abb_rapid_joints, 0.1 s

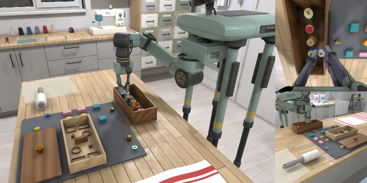R joints 80 106 -63 125 -61 101 -38, 558 -72 112, 1 0 -100, 100 0 1, 19. Torso joints 619. Base. Camera 871 841 585, -35 -82 -45, -92 39 0
MoveAbsJ [79.7,106.1,-63.4,125.2,-61.2,100.7,-37.8], vmax, fine, tool0;
g_MoveTo 19.0;
Set_torso [618.6];
Set_base [0.0,0.0,0.0];

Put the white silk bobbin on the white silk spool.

MoveAbsJ [89.1,106.4,-62.7,126.6,-60.2,100.7,-45.6], vmax, fine, tool0;
g_MoveTo 13.3;
Set_base [-0.2,0.2,0.0];
